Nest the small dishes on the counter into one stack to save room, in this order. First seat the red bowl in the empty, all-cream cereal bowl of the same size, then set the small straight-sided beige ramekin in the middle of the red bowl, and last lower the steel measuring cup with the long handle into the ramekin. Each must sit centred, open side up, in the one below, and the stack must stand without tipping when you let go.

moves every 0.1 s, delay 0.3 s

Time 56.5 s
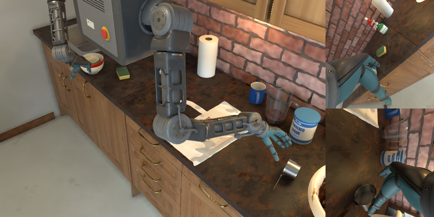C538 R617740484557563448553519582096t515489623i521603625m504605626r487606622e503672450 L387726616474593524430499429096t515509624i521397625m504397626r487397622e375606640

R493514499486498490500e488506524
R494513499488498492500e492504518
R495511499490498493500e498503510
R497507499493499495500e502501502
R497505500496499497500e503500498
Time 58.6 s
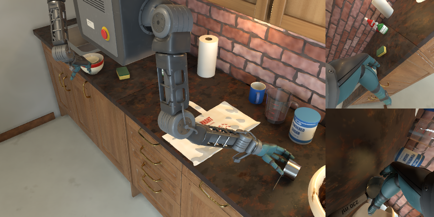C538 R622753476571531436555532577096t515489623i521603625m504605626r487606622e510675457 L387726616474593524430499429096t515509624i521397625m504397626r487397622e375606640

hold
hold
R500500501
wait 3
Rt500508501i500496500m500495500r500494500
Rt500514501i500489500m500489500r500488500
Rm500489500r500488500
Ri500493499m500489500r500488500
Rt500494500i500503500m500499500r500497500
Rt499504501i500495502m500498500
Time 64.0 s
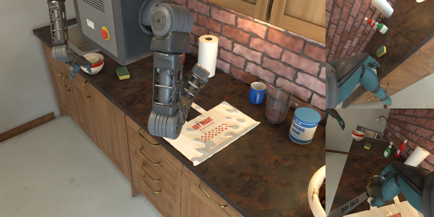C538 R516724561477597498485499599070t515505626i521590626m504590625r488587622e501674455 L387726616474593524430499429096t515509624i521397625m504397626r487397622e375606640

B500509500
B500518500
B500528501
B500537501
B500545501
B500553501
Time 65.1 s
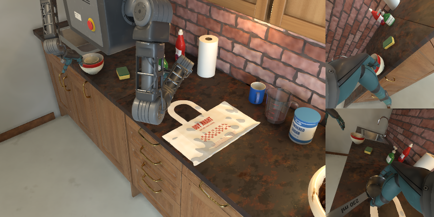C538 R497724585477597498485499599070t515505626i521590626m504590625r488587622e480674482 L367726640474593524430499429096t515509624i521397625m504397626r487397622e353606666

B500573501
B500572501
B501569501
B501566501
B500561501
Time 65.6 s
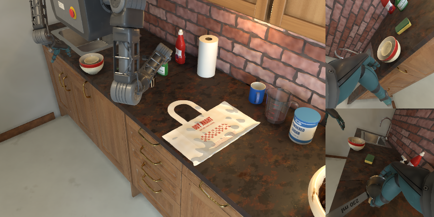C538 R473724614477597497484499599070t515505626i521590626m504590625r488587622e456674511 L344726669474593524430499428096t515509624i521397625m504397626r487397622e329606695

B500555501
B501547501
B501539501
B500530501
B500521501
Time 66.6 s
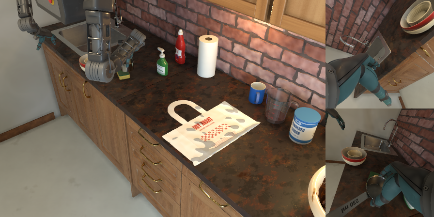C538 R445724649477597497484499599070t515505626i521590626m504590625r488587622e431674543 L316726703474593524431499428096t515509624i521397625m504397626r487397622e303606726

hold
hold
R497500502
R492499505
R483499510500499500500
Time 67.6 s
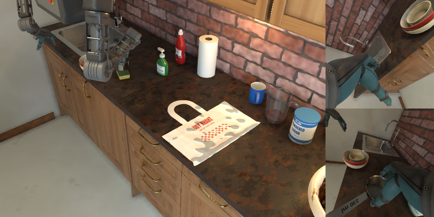C538 R436723654477597497482499598070t515505626i521590626m504590625r488587622e429675547 L316726702474593524431499428096t515509624i521397625m504397626r487397622e303606726

R454490529500496500500e520506525
R455491529501496500500e521505529
R454493528501496501500e505505531
R454495527500496501500
R454498527500496501500
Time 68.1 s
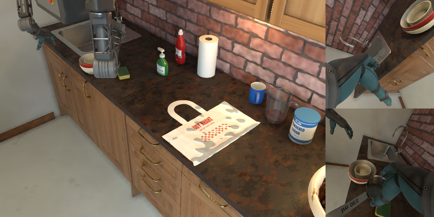C538 R413718668478598496475498597070t515505626i521590626m504590625r488587622e438678558 L316726702474593524431499428096t515509624i521397625m504397626r487397622e303606726

R458502526501496500500
R466509520
R476515514500498500500e495498517
R488515507e506499511
R496512504e511500506
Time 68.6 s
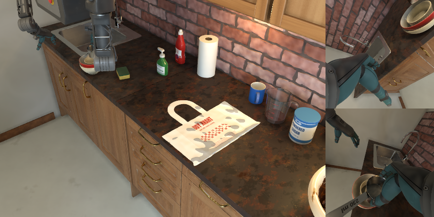C538 R391719681478597495468498595070t515505626i521590626m504590625r488587622e430679573 L316726702474593524431499428096t515509624i521397625m504397626r487397622e303606726

hold
R500502500
hold
hold
hold
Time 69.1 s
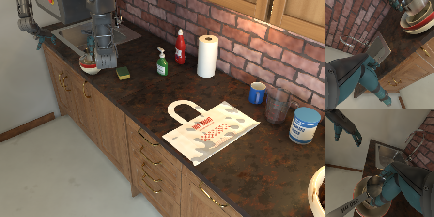C538 R388724683478597495468498595070t515505626i521590626m504590625r488587622e432678577 L316726702474593524431499428096t515509624i521397625m504397626r487397622e303606726

hold
R501500499
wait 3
R498502503
R497507505501500499500
R497515505e506500507
R498522503500500499500e513500508
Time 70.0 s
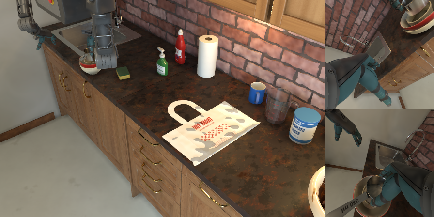C538 R388724683478597495468498595070t515505626i521590626m504590625r488587622e432678577 L316726702474593524431499428096t515509624i521397625m504397626r487397622e303606726

R500524502e511499507
R500522501
R500517500
R500512500
R500505500
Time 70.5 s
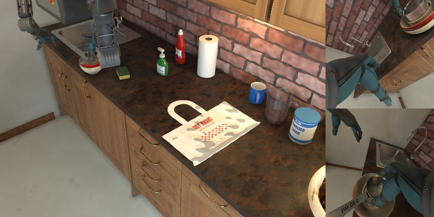C538 R387733685479598495468498595070t515505626i521590626m504590625r488587622e435678580 L316726702474593524431499428096t515509624i521397625m504397626r487397622e303606726

hold
hold
Rt500517500i499488500m500494500
Rt499500500i500499500m500499500
Rt500498500i500502500m500502500r500502500
Rt500496500i500504500m500504500r500505500
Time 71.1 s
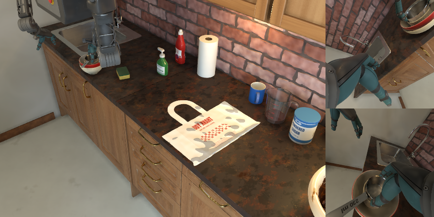C538 R387737685479598495468498595070t515505626i521590626m504590625r488587622e435678581 L316726702474593524431499428096t515509624i521397625m504397626r487397622e303606726

Rt500493500i500507500m500510500r500512500
Rt500490498i500508499m500510500r500512500
Rt500493499i500505500m500506500
Rt500498499m500501500
R500500500
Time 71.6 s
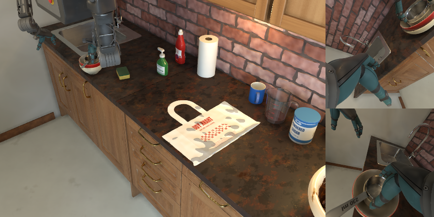C538 R387737685479598495468498595088t515496625i521598626m504600625r487597622e435678581 L316726702474593524431499428096t515509624i521397625m504397626r487397622e303606726

Rt500501500
hold
hold
R500496500
R500492500
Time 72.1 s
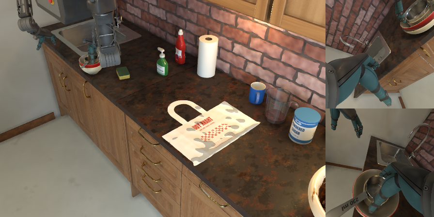C538 R387737685479598495468498595092t515494625i521601626m504601625r487600622e435678581 L316726702474593524431499428096t515509624i521397625m504397626r487397622e303606726

R500485500
R500479500
R501471498
R502464495
R504459490
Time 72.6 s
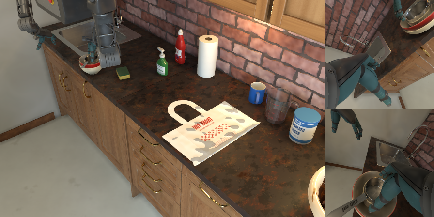C538 R387732685479598495468498595092t515493624i521600626m504601625r487600622e435678580 L316726702474593524431499428096t515509624i521397625m504397626r487397622e303606726

R505458487
R506464486
R505471488
R503480493
R501488496
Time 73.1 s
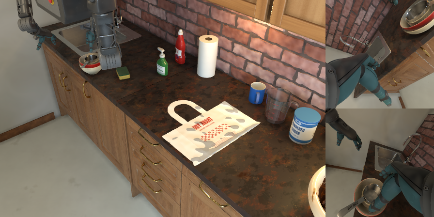C538 R389712680479598495468498595092t515493624i521600626m504601625r487600622e437679575 L316726702474593524431499428096t515509624i521397625m504397626r487397622e303606726

R501494498
hold
R500500500
hold
hold
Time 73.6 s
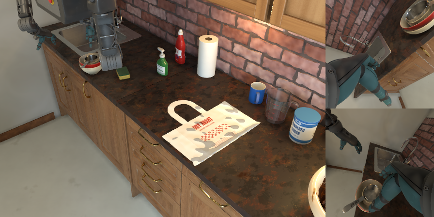C538 R390706677479598495468498595092t515493624i521600626m504601625r487600622e438679574 L316726702474593524431499428096t515509624i521397625m504397626r487397622e303606726

hold
hold
hold
hold
hold
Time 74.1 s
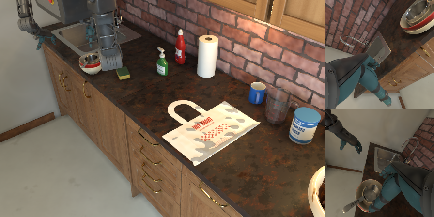C538 R390706677479598495468498595092t515493624i521600626m504601625r487600622e438679574 L316726702474593524431499428096t515509624i521397625m504397626r487397622e303606726

hold
hold
hold
hold
hold
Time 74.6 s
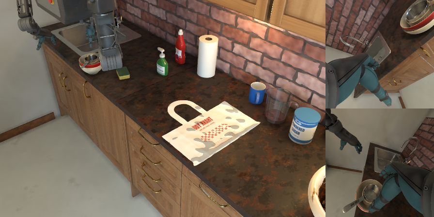C538 R390706677479598495468498595092t515493624i521600626m504601625r487600622e438679574 L316726702474593524431499428096t515509624i521397625m504397626r487397622e303606726

done
